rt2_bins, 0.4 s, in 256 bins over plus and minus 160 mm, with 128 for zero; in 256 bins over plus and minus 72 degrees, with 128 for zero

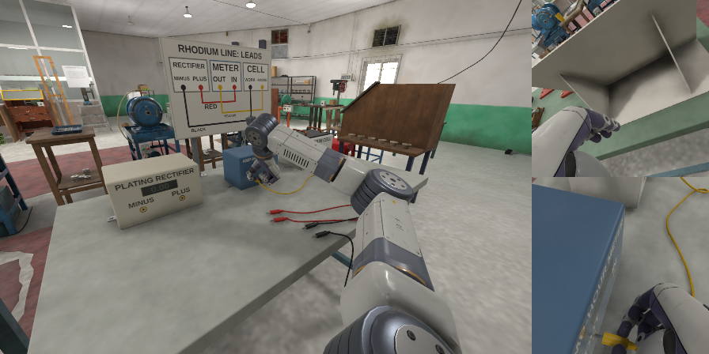R 510 -601 31, 53 15 -84, -34 -86 -37, 1, tips 17 35 106, 19 56 108, 7 45 64, -10 42 57, -22 41 52. L 378 393 177, 0 0 -100, -100 0 0, 96, tips 15 12 123, 21 -106 124, 4 -106 125, -13 -107 122, -28 -104 102. Head -55 23. Camera 102 -76 335, 52 -76 -39, -82 -57 0

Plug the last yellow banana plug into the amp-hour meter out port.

0 135 127 129 128 128 128 255 130 139 120 130 117 120 128 128 127 128 128 128 128 129 128 128 128 128 128 128 128 0 128 128 128 128 128 128 128 128 128 128 128 128 128 128 128 128 128
